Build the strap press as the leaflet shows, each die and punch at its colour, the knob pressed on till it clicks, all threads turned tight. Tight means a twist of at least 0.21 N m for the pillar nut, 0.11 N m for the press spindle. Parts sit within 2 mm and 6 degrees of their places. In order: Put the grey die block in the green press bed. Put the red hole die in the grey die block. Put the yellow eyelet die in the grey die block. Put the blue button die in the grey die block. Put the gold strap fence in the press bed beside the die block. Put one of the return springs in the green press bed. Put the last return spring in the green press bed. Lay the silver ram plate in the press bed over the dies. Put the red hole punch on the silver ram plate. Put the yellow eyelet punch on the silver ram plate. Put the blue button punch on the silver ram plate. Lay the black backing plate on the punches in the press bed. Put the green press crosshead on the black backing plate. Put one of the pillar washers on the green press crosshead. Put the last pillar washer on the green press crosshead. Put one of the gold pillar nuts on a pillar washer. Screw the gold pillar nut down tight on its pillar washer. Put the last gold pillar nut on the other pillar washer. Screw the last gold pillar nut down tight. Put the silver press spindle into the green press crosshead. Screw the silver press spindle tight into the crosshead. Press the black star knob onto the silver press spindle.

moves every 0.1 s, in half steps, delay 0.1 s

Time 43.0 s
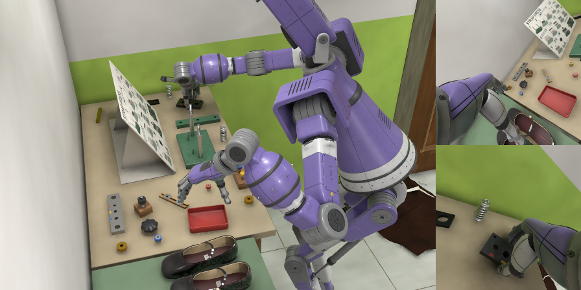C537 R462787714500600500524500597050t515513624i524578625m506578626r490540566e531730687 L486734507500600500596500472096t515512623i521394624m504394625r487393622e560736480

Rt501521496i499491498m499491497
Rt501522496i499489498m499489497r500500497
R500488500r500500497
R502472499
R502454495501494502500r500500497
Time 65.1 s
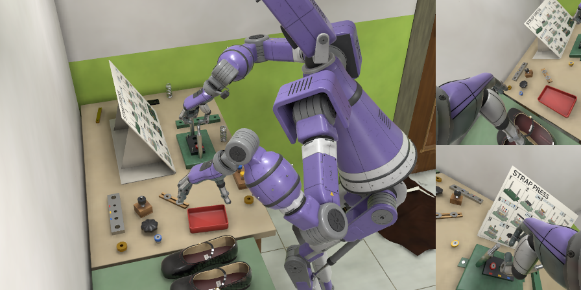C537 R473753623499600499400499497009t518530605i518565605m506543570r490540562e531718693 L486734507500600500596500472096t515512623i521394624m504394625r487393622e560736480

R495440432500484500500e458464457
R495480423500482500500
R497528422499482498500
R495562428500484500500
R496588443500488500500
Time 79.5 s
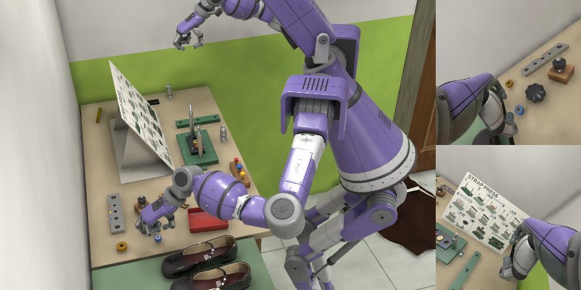C537 R467716689500600500403500475018t517524606i517571608m507544574r490540566e556698713 L448778517500600500597500525021t517478607i517428607m506456574r490460566e536730482

L498544513
L498532505501500502500t500497500i500502501
L500526500t501495500i501505501
L500522500
L500514500i501505500
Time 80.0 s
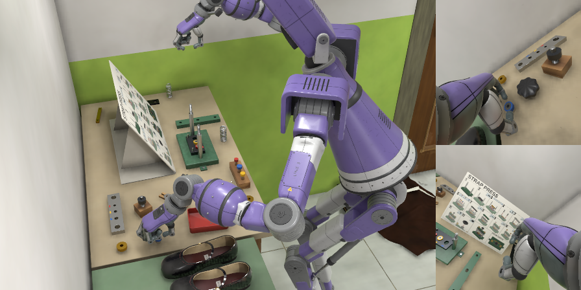C537 R467716689500600500403500475018t517524606i517571608m507544574r490540566e556698713 L447789519500600500597500524015t517474607i518432608m506456574r490460566e536737485

Lt500498500i500506500
Li500506500
Lt500498500i500506500
Li500501499
Lt500498499i501503498m500500499
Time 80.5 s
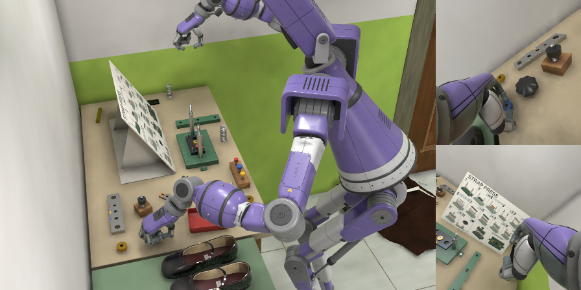C537 R467716689500600500403500475018t517524606i517571608m507544574r490540566e556698713 L447789519500600500597500524010t517472607i518438609m506456574r490460566e536737486

Lt500495497i501505496m500500497r500500497
Lt501493496i502508496
Lm500500497r500500497
Lt500494498i501509497m500500497r500500497
L500498500t500494498i501509496m500500497
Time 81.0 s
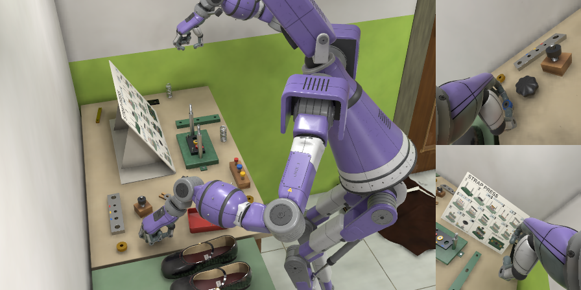C537 R467716689500600500403500475018t517524606i517571608m507544574r490540566e556698713 L447789519500600500597500524007t518469606i518438608m506456570r490460562e536737486

L500486500m500500497r500500497
L501468502
L502444517m500500497r500499497
L506426536e478478496
L510420556
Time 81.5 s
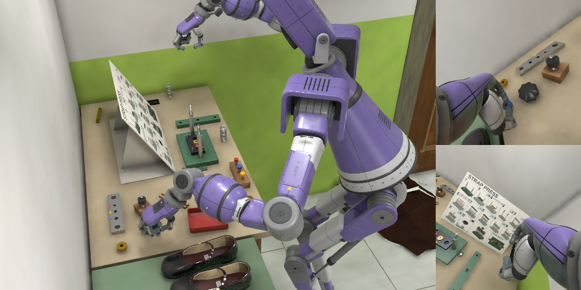C537 R467716689500600500403500475018t517524606i517571608m507544574r490540566e556698713 L448778523499600500597501525007t518469606i518438608m506456566r490459558e534734484

L514422572m500500497r500499498
L515430587
L517438595
L516446598
L516454598500500500500
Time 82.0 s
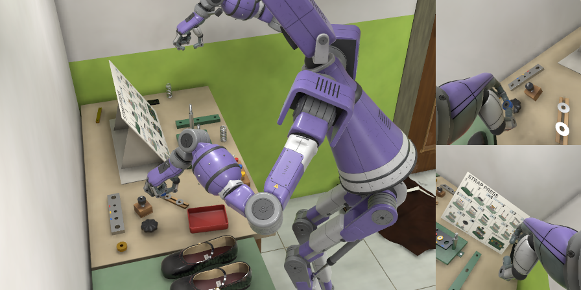C537 R467716689500600500403500475018t517524606i517571608m507544574r490540566e555698713 L452760546499600500597501525007t518469606i518438608m506456563r490458556e520739495

L518458601
L518462606
L518466609e428480573
L519470610e419428548
L518476606500500500500e420402541
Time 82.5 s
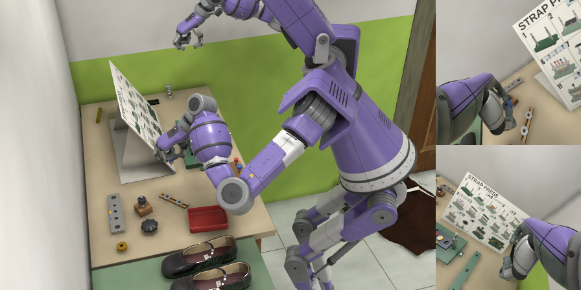C537 R467716689500600500403500475018t517524606i517571608m507544574r490540566e556698713 L457751574499600500597501525007t518469606i518438608m506456563r490458556e501736515

L521482607e426404553
L520488605e440422571
L519492608e451438586
L518498609e463454595
L520506612e474466603
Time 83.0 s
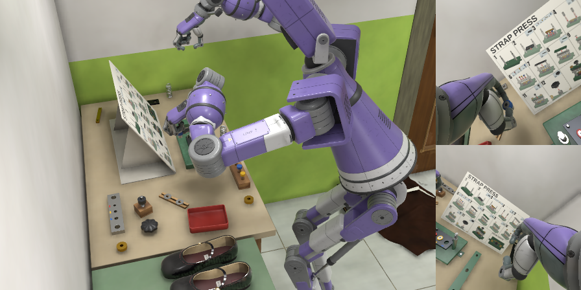C537 R467716689500600500403500475018t517524606i517571608m507544574r490540566e555698713 L463748602498600500597502525007t518469606i518438608m506456563r490458556e486716535

L521516611e483466603
L520526605501500502500e490462596
L519542599e498462597
L518556593e505472590
L514572577e512504577
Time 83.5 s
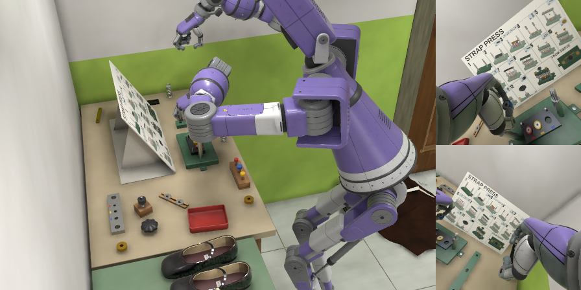C537 R467716689500600500403500475018t517524606i517571608m507544574r490540566e556698713 L468757630498600499597502525007t518469606i518438608m506456563r490458556e484707562

L510584561e516534559
L507584537e515546537
L505576522e514542522
L502552508
L501532502
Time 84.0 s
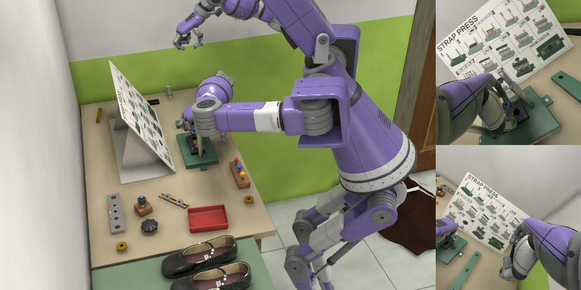C537 R467716689500600500403500475018t517524606i517571608m507544574r490540566e556698713 L470776640498600499597502525007t518469606i518438608m506456563r490458556e488716572

L500514500
hold
hold
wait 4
L502504499
L502510499
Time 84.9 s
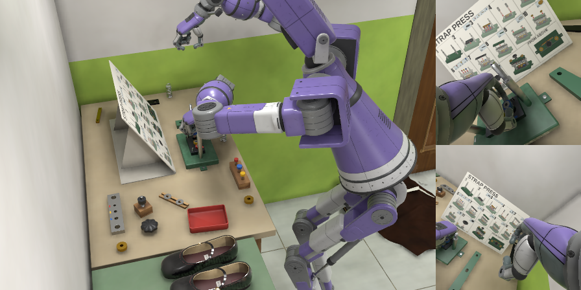C537 R467716689500600500403500475018t517524606i517571608m507544574r490540566e556698713 L470778640498600500597502525007t518469606i518438608m506456563r490458556e488717572

L502512499
L500510500
L500510500
L500510500
hold
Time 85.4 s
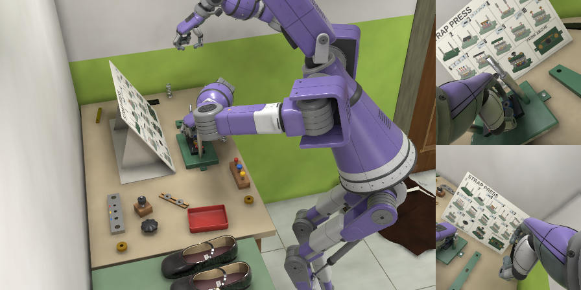C537 R467716689500600500403500475018t517524606i517571608m507544574r490540566e556698713 L470781640498600500597502525007t518469606i518438608m506456563r490458556e489719572

hold
hold
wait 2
L500506500
L500512500
hold
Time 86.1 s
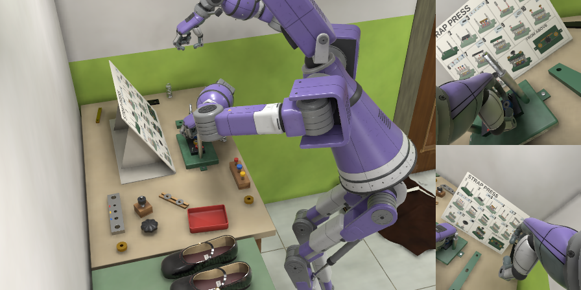C537 R467716689500600500403500475018t517524606i517571608m507544574r490540566e556698713 L470783640498600500597502525007t518469606i518438608m506456563r490458556e489720572

hold
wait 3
Lt500497499i501505498m500499500
Lt500499500i500501500m500500499
Lt500501500i500499500m500501500
Lt500502500i500499500m500501500
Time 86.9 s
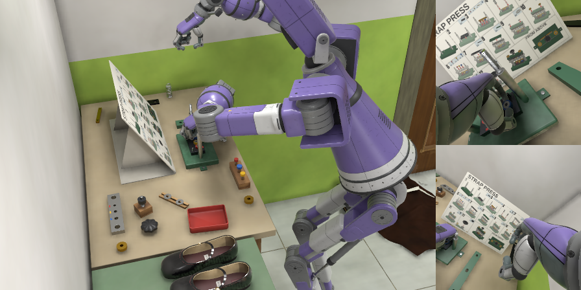C537 R467716689500600500403500475018t517524606i517571608m507544574r490540566e556698713 L470783640498600500597502525008t518470607i518437609m506456562r490458556e489720572

Lt500503500i500498499
Lt500503501i500498500
Lt499508499i499491499m500500504r500501504
Lt499505499i499493499m500500507r500501505
Lm500499508r500501505
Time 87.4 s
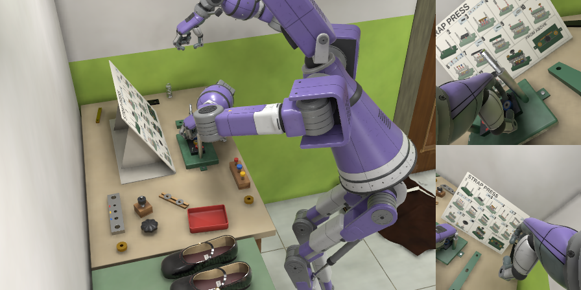C537 R467716689500600500403500475018t517524606i517571608m507544574r490540566e556698713 L470783640498600500597502525014t518474607i518433608m506457563r490458557e489720572

Lm500500506r500501506
Lm500500505
Lr500500504
L500490500
L500470500r500500501
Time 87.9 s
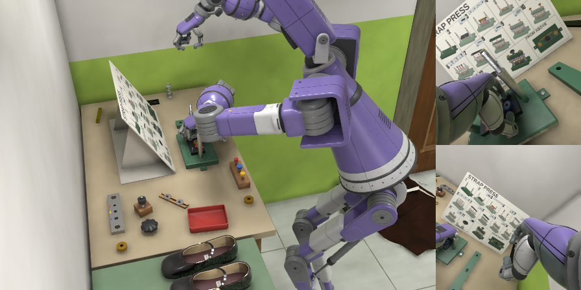C537 R467716689500600500403500475018t517524606i517571608m507544574r490540566e556698713 L470783640498600500597502525020t517478606i517428607m506457574r490460565e489720572

L500448500e491468496
L500434500e489460497
L500434500
L500448500
L500466500
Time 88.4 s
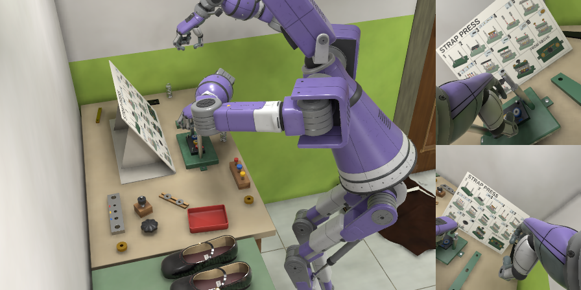C537 R467716689500600500403500475018t517524606i517571608m507544574r490540566e556698713 L470769640498600500597502525020t517478606i517428607m506457574r490460566e487712571

hold
hold
hold
hold
L500498500
R500506500e497514499
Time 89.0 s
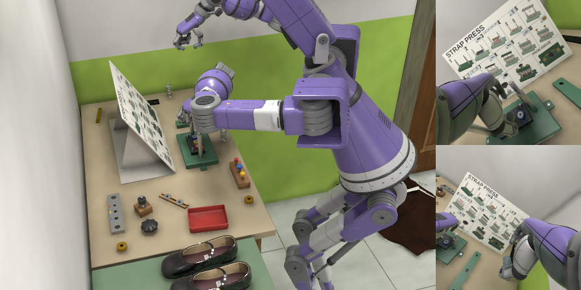C537 R467716689500600500403500475018t517524606i517571608m507544574r490540566e556698713 L470766640498600500597502525020t517478606i517428607m506457574r490460566e487711571

R500516500e489538497 Le496504497
R500528500e484554495 L497498499e495510498
R500532500e483562493 Le492514498
R500534500e483562493 L500498500e491518500
R500536500e483564493 Le491520500
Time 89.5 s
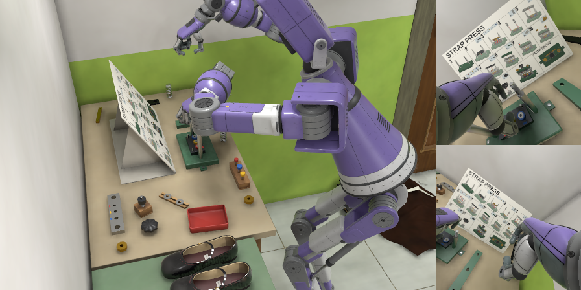C537 R467723689500600500403500475018t517524606i517571608m507544574r490540566e552712712 L470766640498600500597502525020t517478606i517428607m506457574r490460566e485714571

R500534500e483560493 Le491520500
R500530500e485554492 L500500500e494518501
R500524500e485546492 Le496516500
R500518500e487538493 Le496510500
R500512500e489530492 L500502500
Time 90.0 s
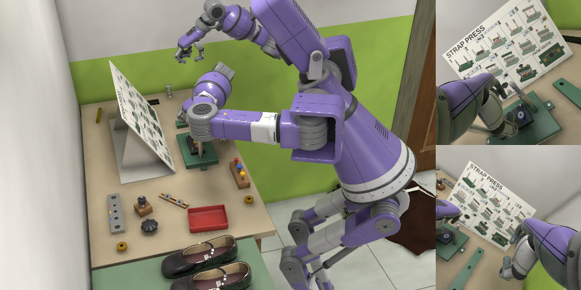C537 R467731689500600500403500475018t517524606i517571608m507544574r490540566e548726711 L470766640498600500597502525020t517478606i517428607m506457574r490460566e484719571

R500502500e492514493
hold
hold
hold
hold
R526500506 L498476496e497470495
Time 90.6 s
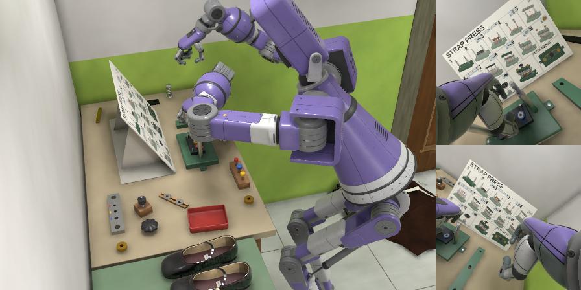C537 R467731689500600500403500475018t517524606i517571608m507544574r490540566e547728710 L470766640498600500597502525020t517478606i517428607m506457574r490460566e484718571

R552500513 L493450490e497434490
R574500519 L484430475e497408470
R586504524 L473420458i500501500e502396453
R588510523500500500500 L466422446e504410441
R584516521 L461424437501500497500
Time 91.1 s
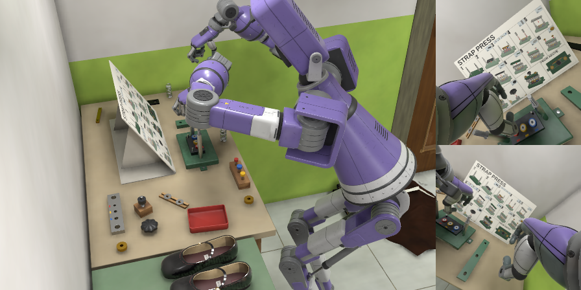C537 R484732693499600500403500475018t517524606i517571608m507544574r490540566e566729717 L466750633497600500597503525020t517478606i517429607m506457574r490460566e483696562

R560520515 L458434434
R537524510 L452442428499500498500
R518516504 L449450423
L450456420e510482426
R500500500 L448466417e513486427
